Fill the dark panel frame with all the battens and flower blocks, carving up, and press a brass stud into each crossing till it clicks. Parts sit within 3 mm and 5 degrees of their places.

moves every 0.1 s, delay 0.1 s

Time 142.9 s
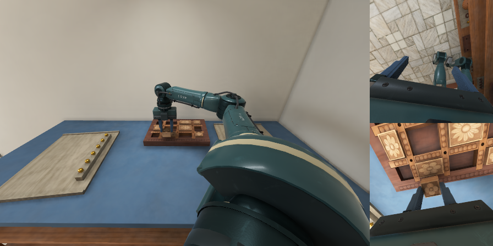C530 R474594398500600499600500502042e542544357 L405582209500600500555500584110e405542136 E443530

R462503520e449500501
R475503515501501501500e465500499
R486504509e480500499
R495505505
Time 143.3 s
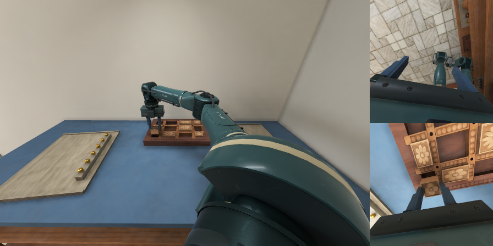C530 R460595405500600500600500500042e520543358 L405582209500600500555500584110e405542136 E443530

R498506502
R500506501
R501505501
hold
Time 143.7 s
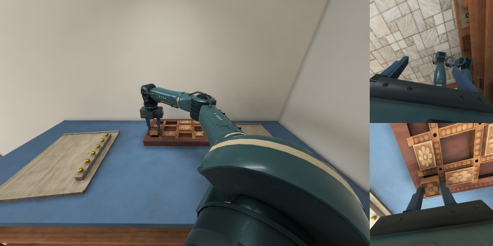C530 R458597406500600500600500500042e517544358 L405582209500600500555500584110e405542136 E443530

R501501500
hold
R500500500
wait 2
R500504500
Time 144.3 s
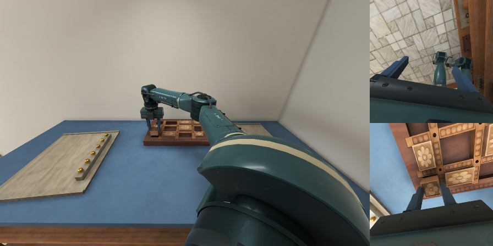C530 R459598406500600500600500500042e517544358 L405582209500600500555500584110e405542136 E443530

R500509501
R500512501500501500500
R500511500
R500512500500500500500
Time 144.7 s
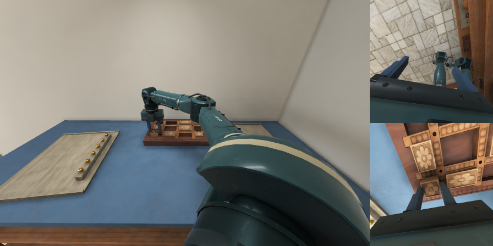C530 R459601406500600500600500499042e517546358 L405582209500600500555500584110e405542136 E443530

R500513500
R500508500
R500503500
hold
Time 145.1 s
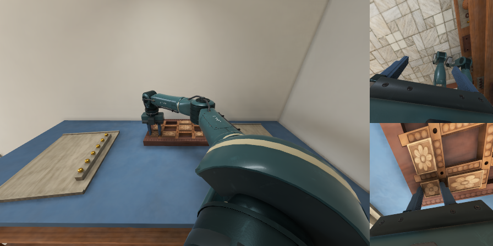C530 R459605406500600500600500499042e517547358 L405582209500600500555500584110e405542136 E443530

hold
R500501500500500500510
R500501500500500500508
hold
hold
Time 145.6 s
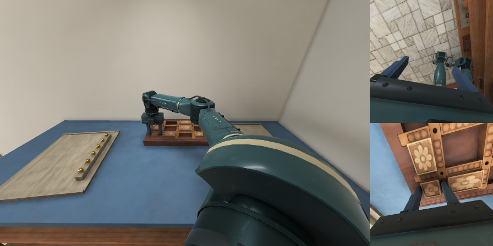C530 R459606406500600500600500499050e517547358 L405582209500600500555500584110e405542136 E443530

R500493500
R500482500
R507478499500500500517
R518484496
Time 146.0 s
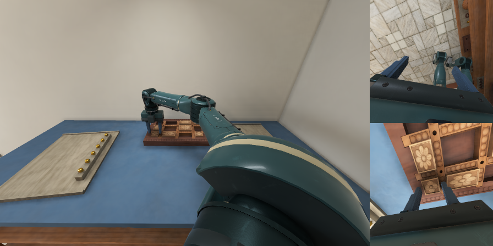C530 R459601406500600500600500499050e517546358 L405582209500600500555500584110e405542136 E443530

R534491493500501500500
R549494490
R560495487
R564496486500501500500
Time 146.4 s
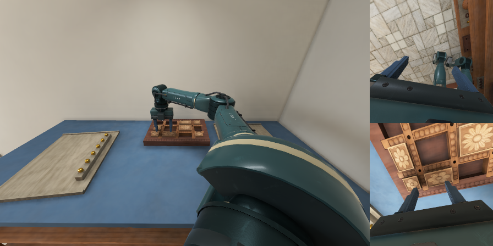C530 R475597402500600500600500498067e533544358 L405582209500600500555500584110e405542136 E443530

R565498486
R564498486499501500500
R565498486
R565499486499501499500
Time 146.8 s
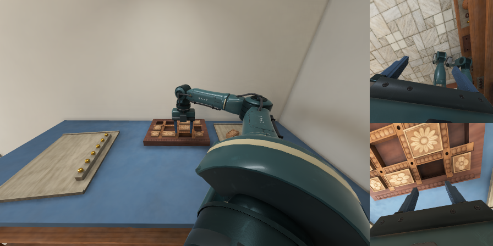C530 R503596396499600501600501497067e560544351 L405582209500600500555500584110e405542136 E443530

R565500485499501499500e547497469
R564499486e543499466
R564499486500501500500e539499463
R564500486e535499462
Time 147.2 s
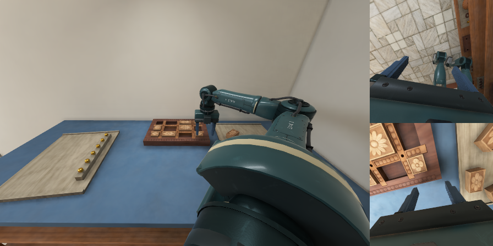C530 R530595390500600500600500496067e581542337 L405582209500600500555500584110e405542136 E443530

R564500486499501500500e530499462
R564500487499501500500e526499462
R563501486e522500463
R563501486500501499500e519501463
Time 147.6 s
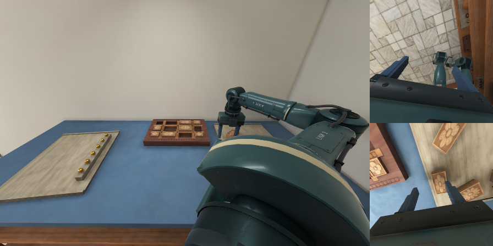C530 R558596384499600500600501494067e594542320 L405582209500600500555500584110e405542136 E443530

R564501487500502499500
R564501487
R563501487500501500500e509499474
R561502487e507504478
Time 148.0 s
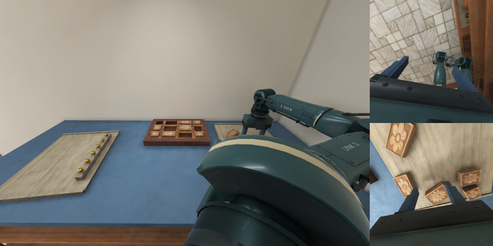C530 R585596378500600500600500493067e601541305 L405582209500600500555500584110e405542136 E443530

R555503488500501500500
R546504490
R532504493
R519505496
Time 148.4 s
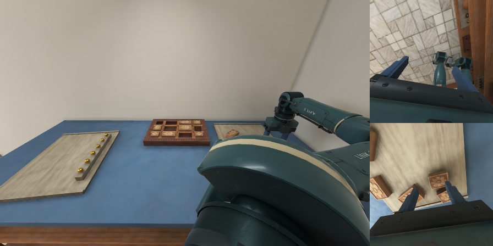C530 R607597373500600500600500492067e603542298 L405582209500600500555500584110e405542136 E443530

R509505499
hold
hold
hold
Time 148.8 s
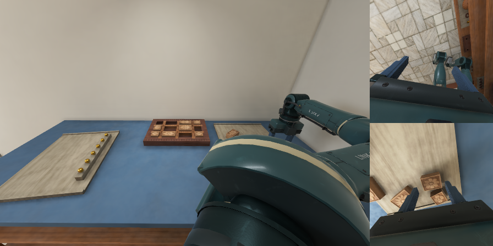C530 R611599372500600500600500492067e603542297 L405582209500600500555500584110e405542136 E443530

hold
hold
R500510500
R500519499
R500521500
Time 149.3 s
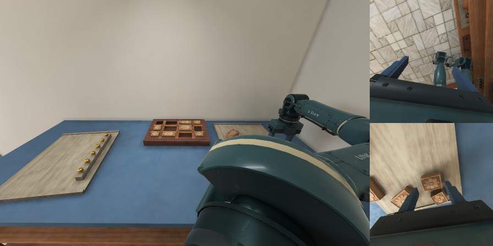C530 R611600372500600500600500492067e603543297 L405582209500600500555500584110e405542136 E443530

R500516500e500511500
R500509500e500507500 Le500499500
hold
hold
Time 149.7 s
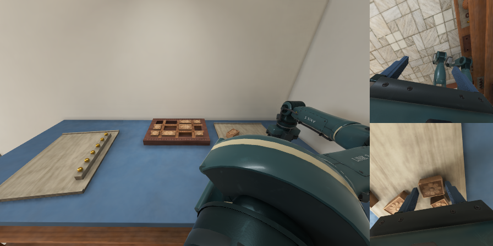C530 R611607372500600500600500492067e603545297 L405581209500600500555500584110e405542136 E443530

R500501500500500500480
hold
hold
hold
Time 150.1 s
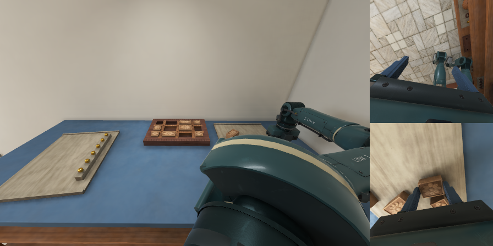C530 R611607372500600500600500492056e603546297 L405582209500600500555500584110e405542136 E443530

hold
hold
R500491500
R500481500
R500473499
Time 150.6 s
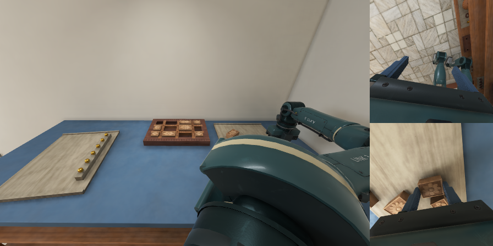C530 R611606372500600500600500492056e603545297 L405582209500600500555500584110e405542135 E443530

R498472500500501500500
R490479506500505500500e499495505
R478488512500510500500
R463494521500517500500
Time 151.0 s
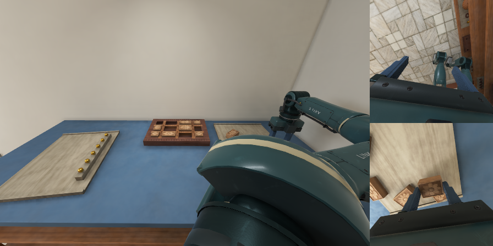C530 R609596373500600500599500488056e603542298 L405582209500600500555500584110e405542136 E443530

R452496527500523500500
R445497531500526500500e488501534
R443498532500527500500e484502539
R443498532500528500500e481500539
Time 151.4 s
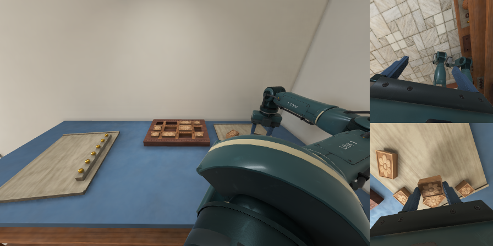C530 R590594384500600500591500459056e600541309 L405583209500600500555500584110e405542135 E443530

R443499532500528500500e477500541
R442500531500528500500e473503542
R443500532500528500500
R443500532501528500500
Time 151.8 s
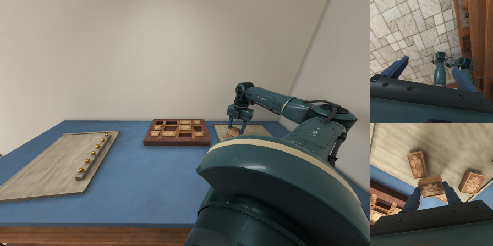C530 R566593398500600499567499426056e590541326 L405582209500600500555500584110e405542135 E443530

R443500532501528500500
R443501532501527500500
R445502531500526500500
R451502527500524500500
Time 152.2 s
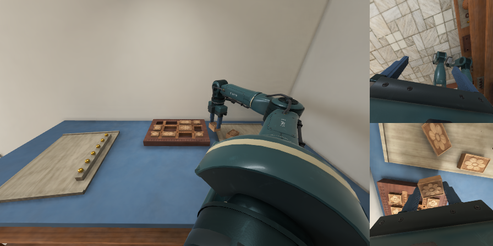C530 R541593412500600500532500405056e573542343 L405582209500600500555500584110e405542135 E443530

R460502523501520500500
R472504516501514500500
R483505510501509500500
R492506505
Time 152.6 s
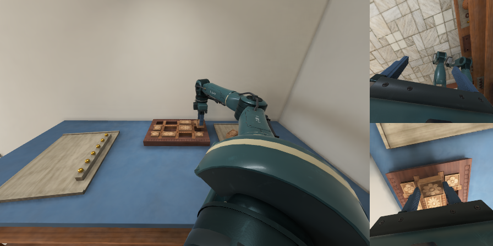C530 R524595421500600500503500400056e556544353 L405582209500600500555500584110e405542135 E443530

R498506502500501500500
R501505500
R500505500
hold
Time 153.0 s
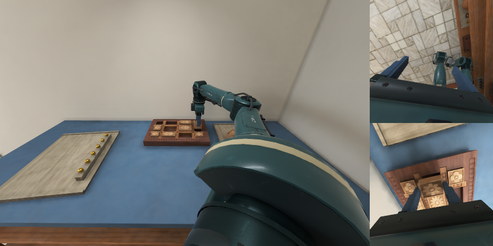C530 R521597423500600500499500400056e553545354 L405582209500600500555500584110e405542135 E443530

hold
hold
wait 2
R501504499
R502509499500501500500
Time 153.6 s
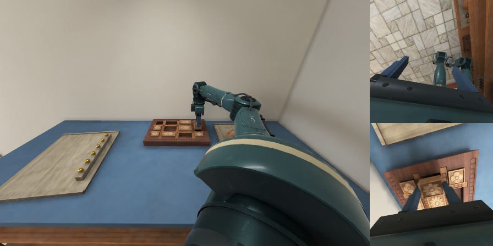C530 R521598423500600500500500400056e553545354 L405582209500600500555500584110e405542135 E443530

R502512499
R501512500
R500512500
R500513500
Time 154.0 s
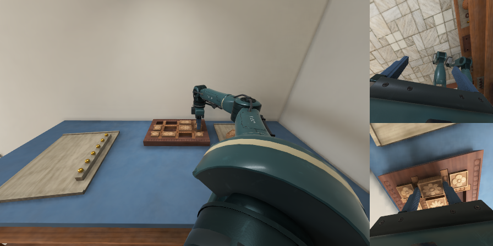C530 R522603422500600500499500400056e554546354 L405582209500600500555500584110e405542135 E443530

R500509500
hold
hold
R500501500500500500510
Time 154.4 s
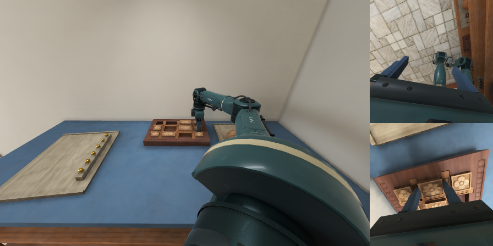C530 R522606423500600500499500400056e554546354 L405582209500600500555500584110e405542136 E443530

R500501500500500500508
hold
hold
R500498500
R500488500
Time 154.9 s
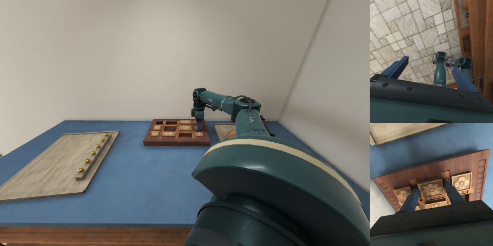C530 R522606422500600500499500400064e554546354 L405582209500600500555500584110e405542135 E443530

R501476500500499500500
R510467497500496500500
R521464494500491500489
R539469490500484500500
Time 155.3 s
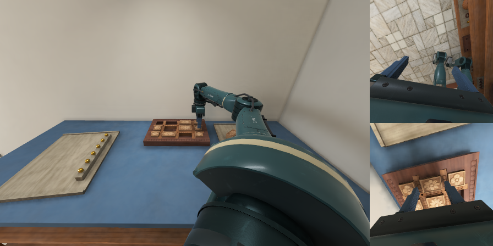C530 R523597422500600500501500400064e556545353 L405582209500600500555500584110e405542135 E443530

R553477487500478500500
R562487485500475500500
R563496484499474500500e536500477
R562506485499474500500e532502477
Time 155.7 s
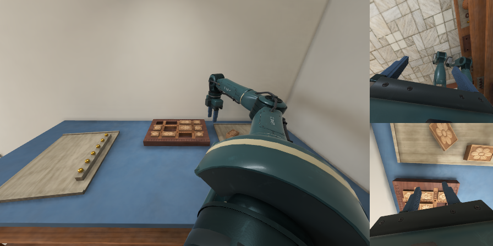C530 R544587417500600501530501405053e570542346 L405582209500600500555500584110e405542135 E443530

R557514486500476500500e528502477 Le499501500
R545521489500481500500
R530525492500487500500
R516522496500493500500
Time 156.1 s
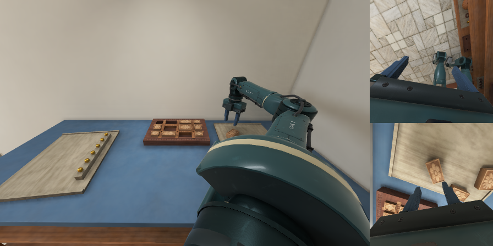C530 R566590411500600500558500419053e582541336 L405581209500600500555500584110e405542136 E443530

R506515498
R501507500
hold
hold
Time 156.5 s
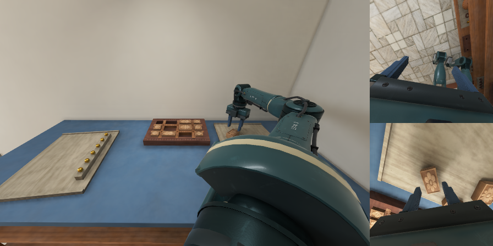C530 R572598410500600500565500424053e583541335 L405581209500600500555500584110e405542136 E443530

R500500500
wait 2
R500510501500499500500e498494502 Le500494499
R501519502
R501520502500499500500
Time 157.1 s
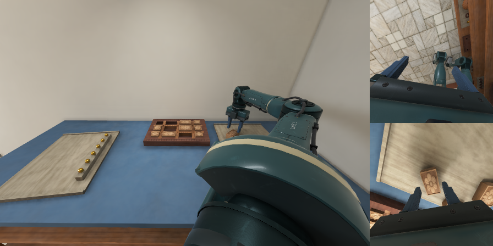C530 R572603410500600500566500425053e583543335 L405583209500600500555500584110e405543136 E443530

R500516500
R500509500
R500503500
hold
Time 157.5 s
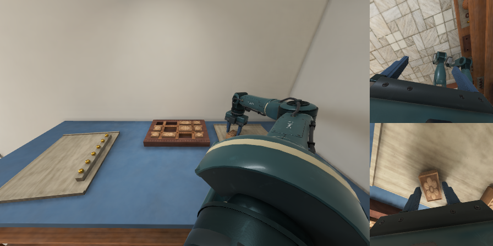C530 R573609410500600500566500425053e582542336 L405583209500600500555500584110e405542135 E443530

R500500500500500500480
hold
R500500500
hold
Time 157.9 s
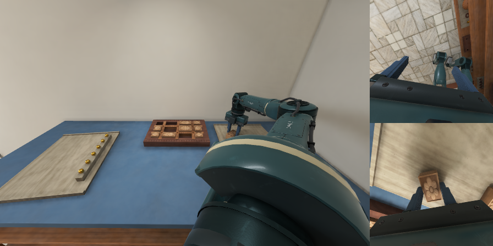C530 R573609410500600500566500425042e582542336 L405583209500600500555500584110e405542135 E443530

hold
hold
R500491500
R500482500
R500474500
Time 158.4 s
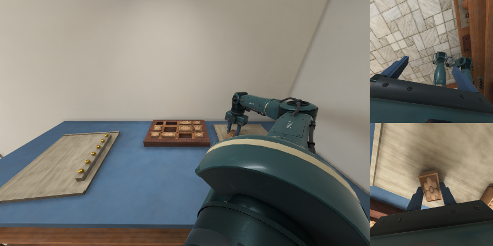C530 R572607410500600500566500425042e582542336 L405583209500600500555500584110e405542135 E443530

R498472500
R489475499500503500500
R476480498500508500500
R459485497500513499500
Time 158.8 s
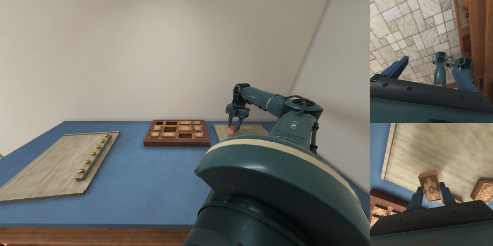C530 R571596410500600500565501424042e583541335 L405583209500600500555500584110e405542135 E443530

R445489496499516499500e489504511
R437493495499518500500
R435496495500519500500
R436499495500520500500
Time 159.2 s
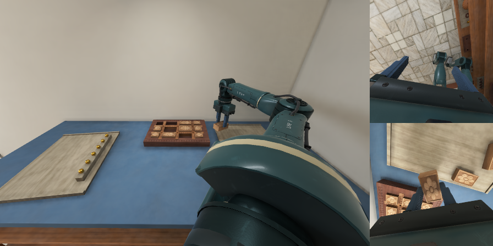C530 R549591409500600500546500411042e579542339 L405583209500600500555500584110e405542135 E443530

R436500495500520500500
R437503495500519501500
R439505495500518501500
R448507496500516500500
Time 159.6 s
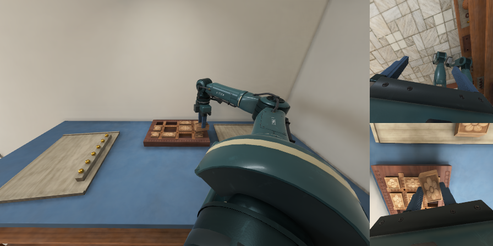C530 R521591407500600500519500402042e568543347 L405583209500600500555500584110e405542135 E443530

R459509497500513500500
R474511498500508500500
R486511499500504501500
R495509500
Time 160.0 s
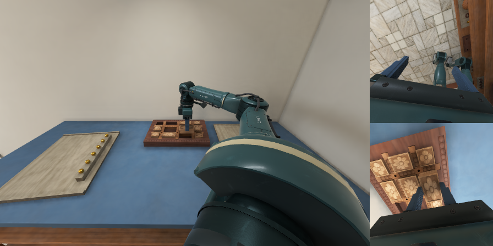C530 R503595405501600500501500400042e557544352 L405583209500600500555500584110e405542135 E443530

R499507500
R500506500
R501505500
hold
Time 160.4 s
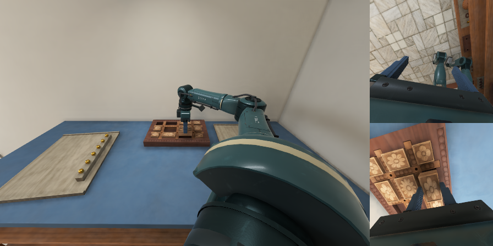C530 R502599405500600500499500400042e557545353 L405583209500600500555500584110e405542135 E443530

hold
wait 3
R499504500
R499508501
R499511501
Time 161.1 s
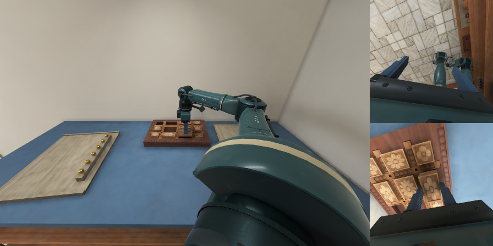C530 R502600405500600500499500400042e557545353 L405583209500600500555500584110e405542135 E443530

R500512500
R500512500
R500512500
R500507500
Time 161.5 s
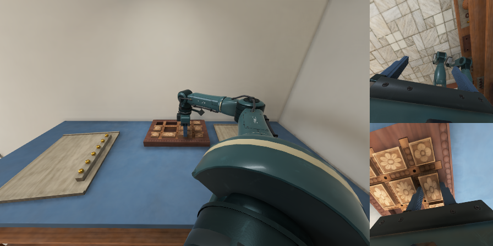C530 R502605405500600500499500400042e556546353 L405583209500600500555500584110e405542135 E443530

R500502500
hold
hold
R500500500500500499510
R500500500500500499508
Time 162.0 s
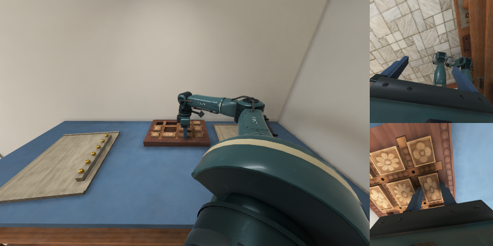C530 R502607406500600500499500400042e556546353 L405583209500600500555500584110e405542135 E443530

hold
hold
R500494500
R500482500
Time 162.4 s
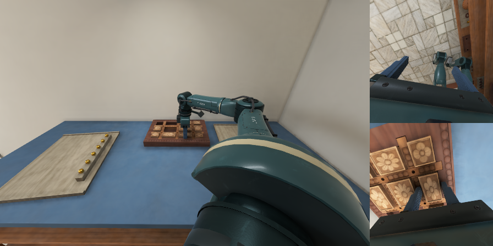C530 R502607405500600500499500400050e556546353 L405583209500600500555500584110e405542135 E443530

R506474498500500500517
R517474494500499500500
R531477490500497500500
R546481486500496500500
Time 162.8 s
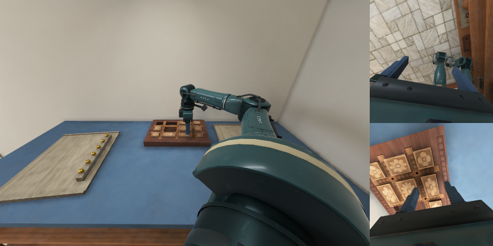C530 R507597404500600500501500400067e559544352 L405583209500600500555500584110e405542135 E443530

R556485482500496500500e546493473
R560489480499495500500e545496469
R559492481499495500500e541496465
R560494481500495500500e537498465
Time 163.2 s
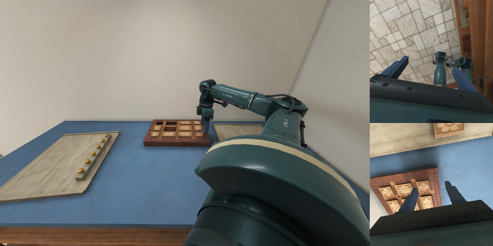C530 R530590396500600500507500400067e577541340 L405583209500600500555500584110e405542135 E443530

R561496480500495500500
R560497481499495500500
R560498481499495499500
R560498481499495500500e522499462
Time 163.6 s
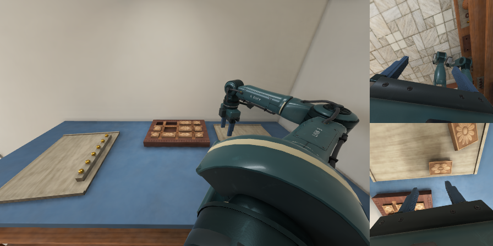C530 R556589388500600500515500401067e592540324 L405583209500600500555500584110e405542135 E443530

R560499481500495500500e519501462
R560500481500496500500e515501466
R560500481500496499500e512500469
R560502481500495500500e510502470
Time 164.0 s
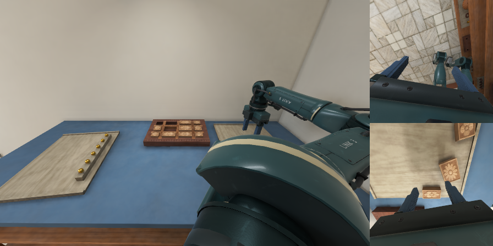C530 R582588380500600500521500402067e600540308 L405583209500600500555500584110e405542135 E443530

R561504481500495500500e507500475
R560505481500495500500e505501478 Le499501500
R559505482500495499500e504504484
R557508482500495499500
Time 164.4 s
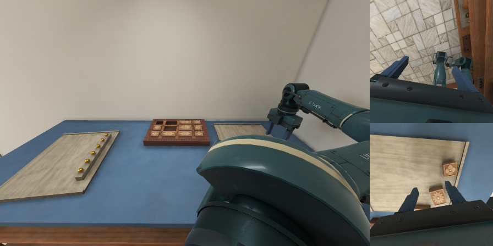C530 R608589371499600500529500404067e604541296 L405583209500600500555500584110e405543135 E443530

R550512484500496500500
R540513488500497500500
R527513492500498499500
R513513496
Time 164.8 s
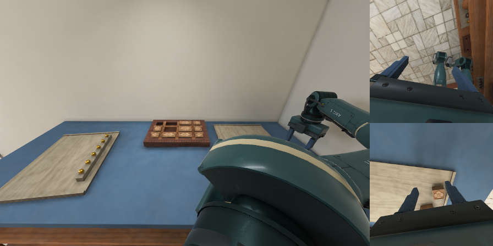C530 R628595365499600500534500406067e604542293 L405584209500600500555500584110e405542135 E443530

R505509499500499500500
hold
hold
hold
